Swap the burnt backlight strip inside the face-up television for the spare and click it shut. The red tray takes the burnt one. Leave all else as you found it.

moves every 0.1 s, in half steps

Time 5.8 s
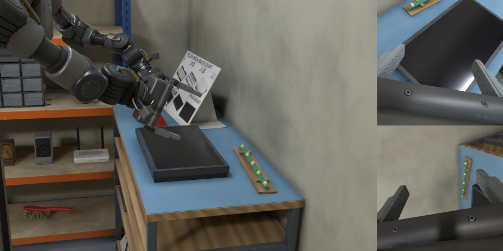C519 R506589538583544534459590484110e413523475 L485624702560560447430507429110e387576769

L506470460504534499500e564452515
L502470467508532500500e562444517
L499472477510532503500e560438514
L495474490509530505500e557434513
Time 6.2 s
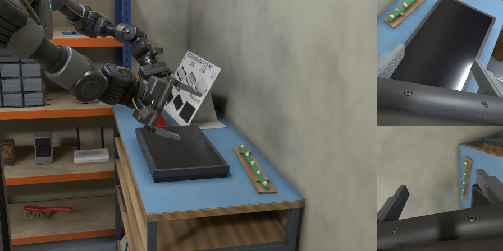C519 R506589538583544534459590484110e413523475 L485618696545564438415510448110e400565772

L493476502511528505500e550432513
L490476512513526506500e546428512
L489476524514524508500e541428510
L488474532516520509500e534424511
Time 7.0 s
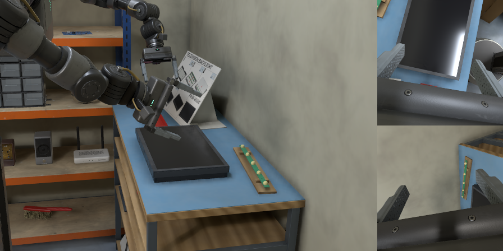C519 R506589538583544534459590484110e413523475 L480608709520580443404506474110e414535776

L487474548512506510500e503442505
L487478544510504507500e505450506
L490480541508502507500e501454504
L491480535508502507500e500460500
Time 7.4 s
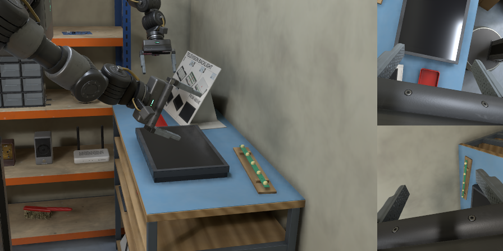C519 R506589538583544534459590484110e413523475 L478603718514585449403502477110e414524778

L492484527506500506500e501472502
L494488519505500504500e499480502
L496492513e498486501
L498496506
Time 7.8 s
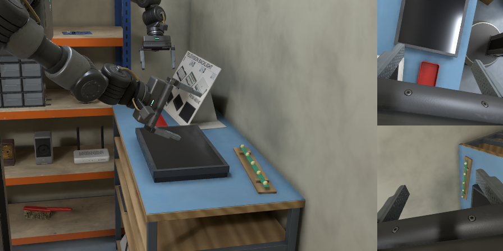C519 R506589538583544534459590484110e413523475 L477600722512586451403501477110e414519778

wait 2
L500500500
hold
R500500500
R500506500e498508499 L500506500e502506499
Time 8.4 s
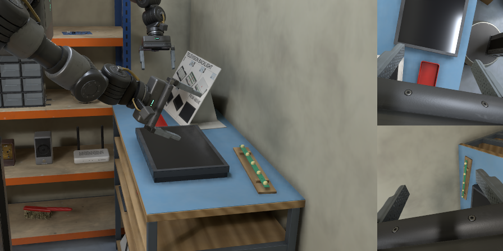C519 R506590538583544534459590484110e413523475 L477601722512587451403501477110e414519778

R500516500e498518499 L500516500e502516499
R500526500e498528499 L500526500e500528500
R500536500e500536500 L500534500e500536500
R500546500e502542501 L500544500e502544499
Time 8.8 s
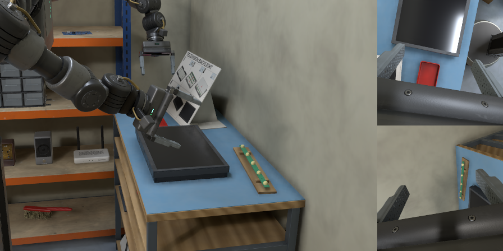C519 R506596538583544534459590484110e413529475 L477607722512587451403500477110e414524778

R500550500e504544501 L500550500e502546499
R500548500e504544501 L500550500e502546499
R500544500e502542501 L499546502e502542499
R500538500e500540500 L500538500e500538500
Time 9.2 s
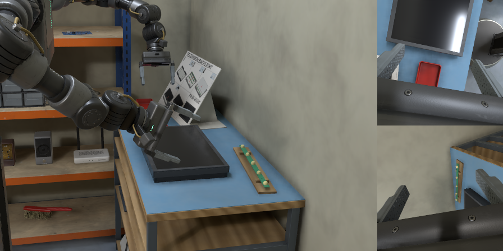C519 R506606538583544534459590484110e414538475 L477617722512587451403500477110e414533778

R500540500e500540500 L500538500e500540500
R498540499e498540499 L500538500e500540500
R500540500e500540500 L500540500e500542500
R500540500e500540500 L500540500e500540500
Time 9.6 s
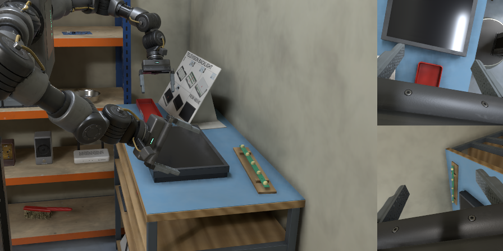C519 R506615538583544534459590484110e414546475 L477626722512587451403500477110e414542778

R500540500e500540500 L500538500e500540500
R498538499e498540499 L500538500e500540500
R500540500e498540499 L498540499e501542498
R500538500e500540500 L498540499e500540500
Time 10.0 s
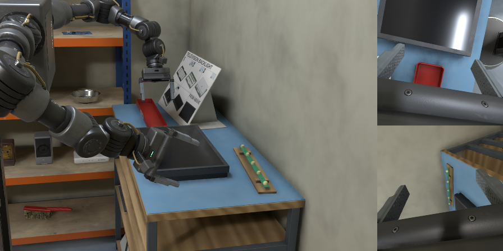C519 R506623538583544534459590484110e414555475 L477634722512587451403500477110e414550778

R500540500e500540500 L500540500e502540499
R500538500e498538499 L500538500e502538499
R500538500e500538500 L500538500e500538500
R500538500e500538500 L500538500e500538500
